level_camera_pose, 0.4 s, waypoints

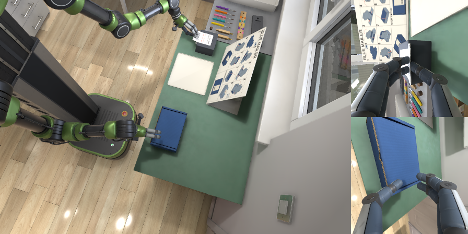R -64 1098 239, 71 70 3, 68 -68 -26, 30, tips 0 -24 146, 12 23 147, -12 23 147. L 156 1150 867, 76 38 -53, -31 93 21, 0, tips 0 7 144, 12 -7 146, -12 -6 146. Base. Camera 1995, 3 96 29, 100 -3 0
R484775310571570503568432474030t500500500i500500500m500500500 L539788467576538447469593521000t500500500i500500500m500500500 B500500500

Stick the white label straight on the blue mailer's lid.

R489775303556583502554466423030 L540777467581524446483597517000t500487493i500513494m500510496
